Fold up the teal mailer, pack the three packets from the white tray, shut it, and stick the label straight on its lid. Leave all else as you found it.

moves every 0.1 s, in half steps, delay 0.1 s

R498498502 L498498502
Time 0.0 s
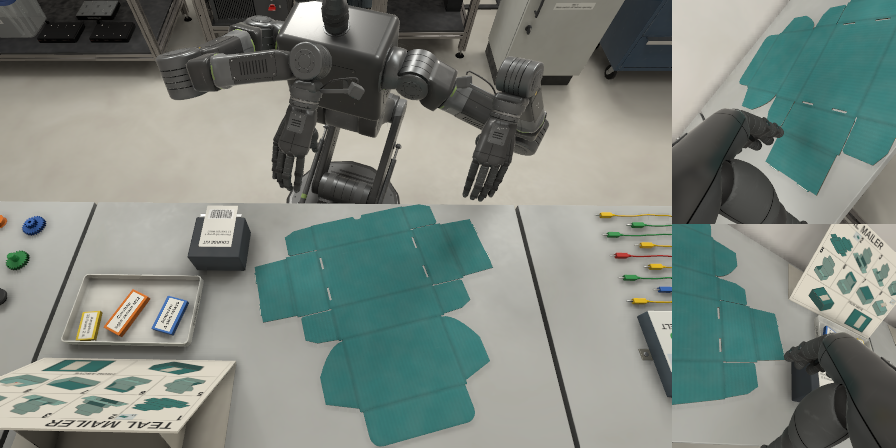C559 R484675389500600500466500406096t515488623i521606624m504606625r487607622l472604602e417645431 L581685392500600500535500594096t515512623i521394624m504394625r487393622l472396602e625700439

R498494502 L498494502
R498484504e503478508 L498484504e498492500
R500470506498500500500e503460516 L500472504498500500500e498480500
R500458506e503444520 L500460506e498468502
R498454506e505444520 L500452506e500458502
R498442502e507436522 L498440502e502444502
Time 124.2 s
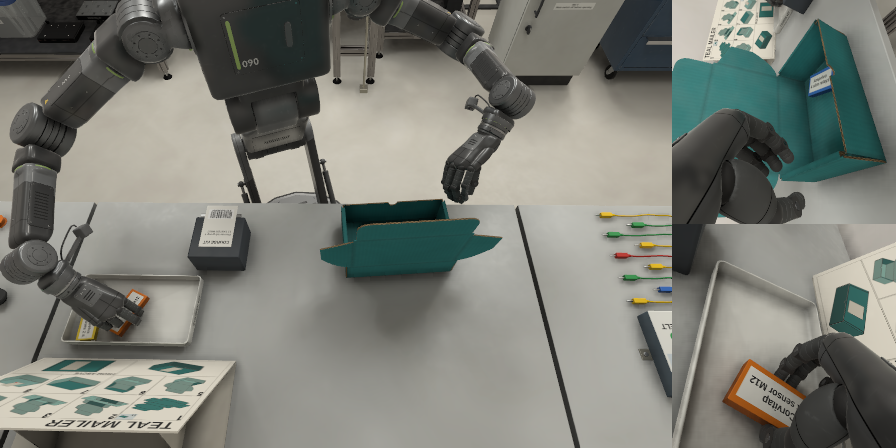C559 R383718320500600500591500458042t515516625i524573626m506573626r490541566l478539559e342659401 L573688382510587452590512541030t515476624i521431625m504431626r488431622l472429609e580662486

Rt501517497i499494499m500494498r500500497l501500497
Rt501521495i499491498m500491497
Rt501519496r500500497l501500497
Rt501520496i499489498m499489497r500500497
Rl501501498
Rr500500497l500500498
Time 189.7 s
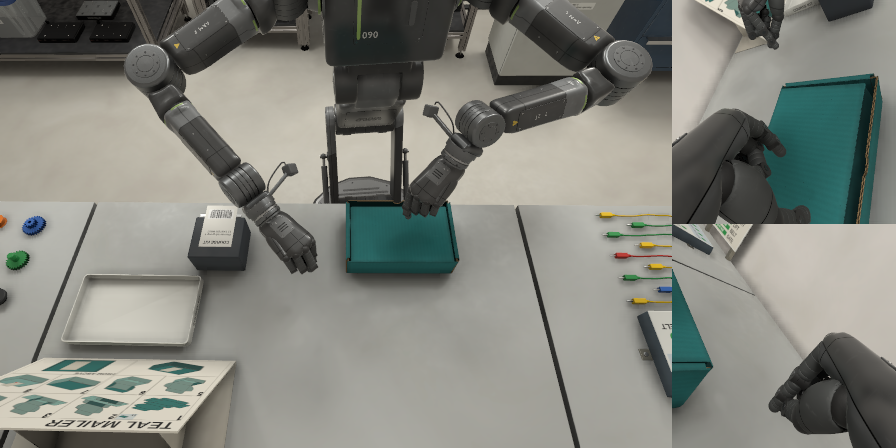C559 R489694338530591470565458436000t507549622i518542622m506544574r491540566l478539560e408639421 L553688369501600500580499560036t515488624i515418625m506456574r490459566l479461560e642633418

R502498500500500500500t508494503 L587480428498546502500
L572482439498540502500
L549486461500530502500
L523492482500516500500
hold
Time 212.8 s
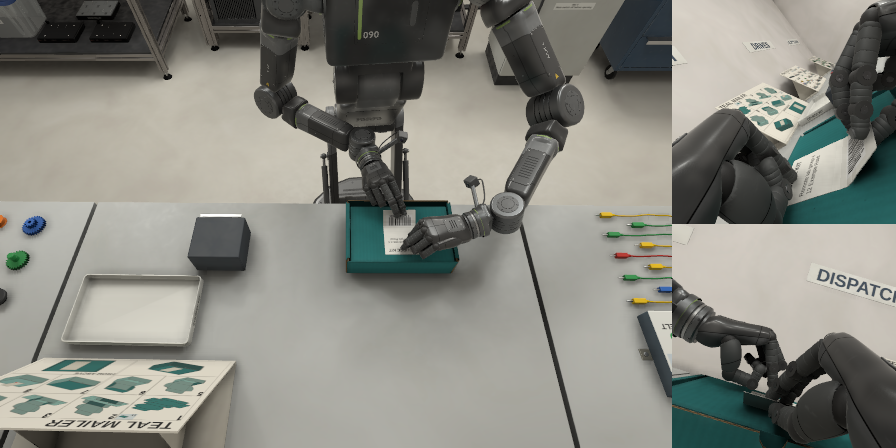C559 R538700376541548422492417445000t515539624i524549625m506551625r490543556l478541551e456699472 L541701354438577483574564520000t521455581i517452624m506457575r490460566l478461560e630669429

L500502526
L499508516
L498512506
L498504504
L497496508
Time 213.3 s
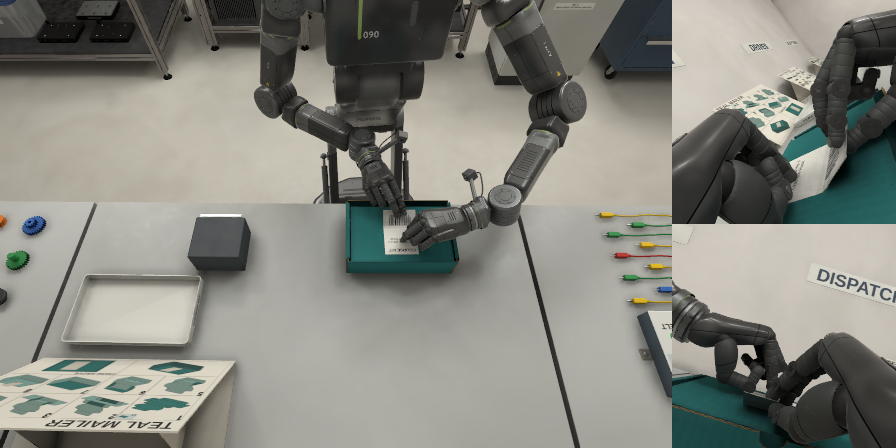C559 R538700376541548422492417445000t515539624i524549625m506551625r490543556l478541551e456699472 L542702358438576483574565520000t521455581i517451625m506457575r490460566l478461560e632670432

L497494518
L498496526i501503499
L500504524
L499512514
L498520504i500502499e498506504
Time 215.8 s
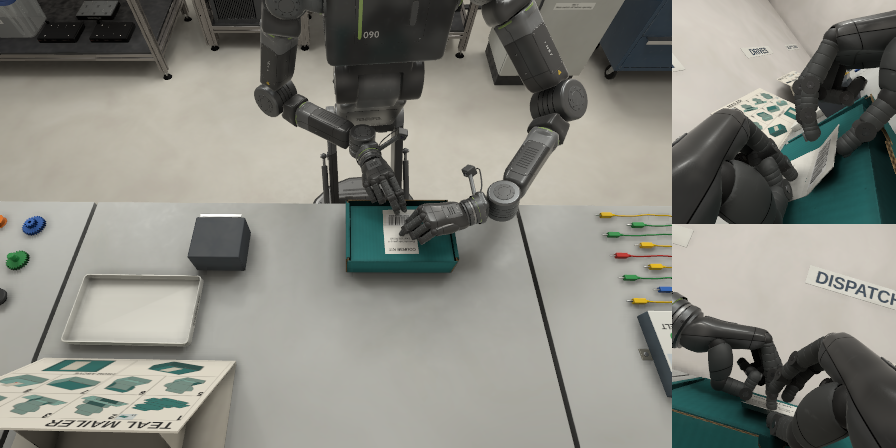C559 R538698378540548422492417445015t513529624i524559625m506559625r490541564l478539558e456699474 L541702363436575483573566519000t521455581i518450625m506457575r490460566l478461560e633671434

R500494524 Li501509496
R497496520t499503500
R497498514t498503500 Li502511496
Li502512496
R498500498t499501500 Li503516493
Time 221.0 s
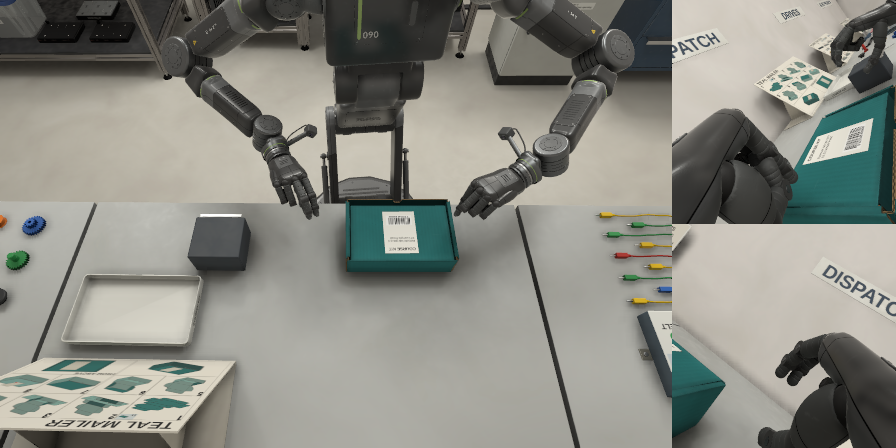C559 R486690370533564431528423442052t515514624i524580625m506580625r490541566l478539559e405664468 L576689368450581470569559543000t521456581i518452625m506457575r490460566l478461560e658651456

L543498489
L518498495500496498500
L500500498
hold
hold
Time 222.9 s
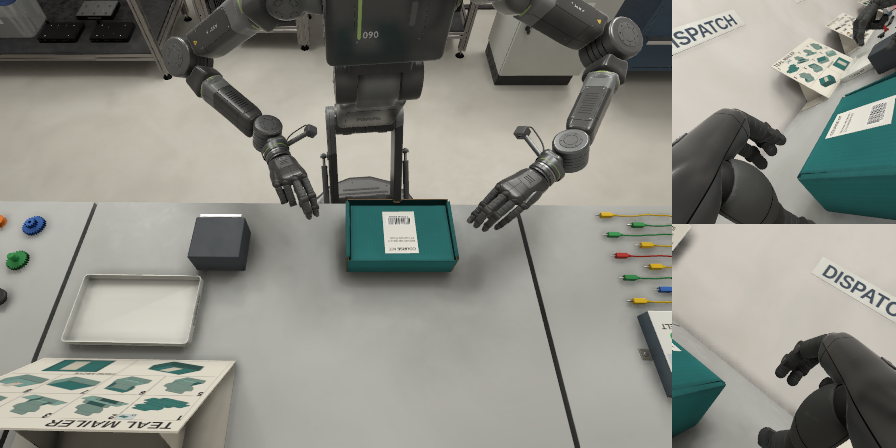C559 R486690370533564431528423442052t515514624i524580625m506580625r490541566l478539559e406664469 L583689366453582467567557547095t516508624i520398625m504398626r488405624l472411608e659649457

Ll500492496
Ll500496498
hold
hold
hold
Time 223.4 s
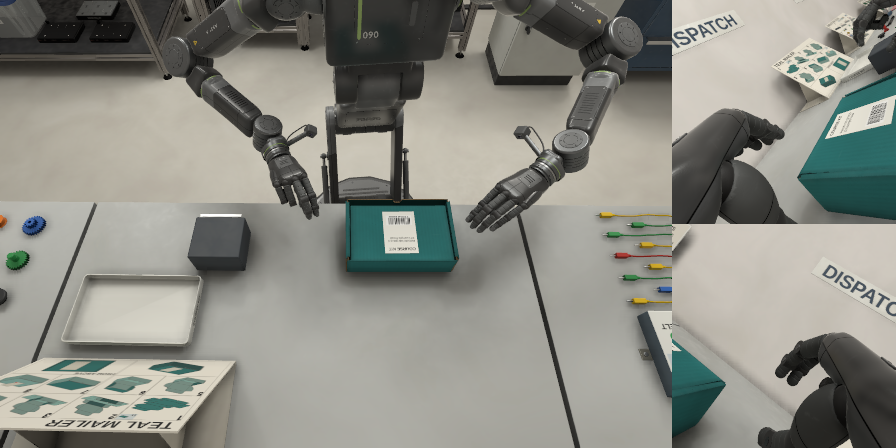C559 R486690370533564431528423442052t515514624i524580625m506580625r490541566l478539559e406664469 L583689366453582467567557547096t515512623i521397625m504394625r488393622l472397603e659649457

hold
hold
hold
hold
hold
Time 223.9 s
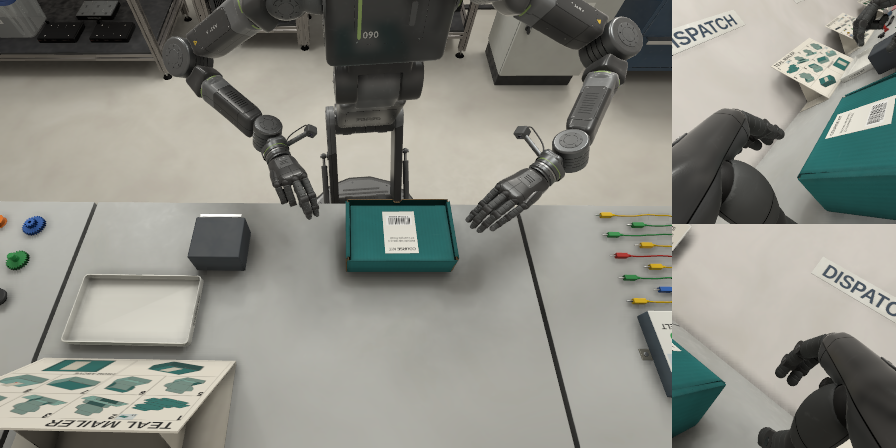C559 R486690370533564431528423442052t515514624i524580625m506580625r490541566l478539559e406664469 L583689366453582467567557547096t516512623i521397625m504394625r488393622l472396602e659649457

hold
hold
hold
hold
hold
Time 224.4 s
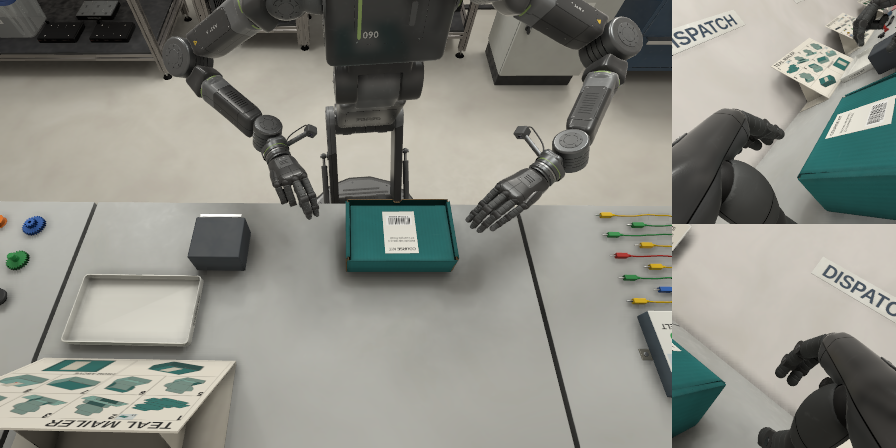C559 R486690370533564431528423442052t515514624i524580625m506580625r490541566l478539559e406664469 L583689366453582467567557547096t516512623i521396625m504394625r488393622l472396602e659649457

done
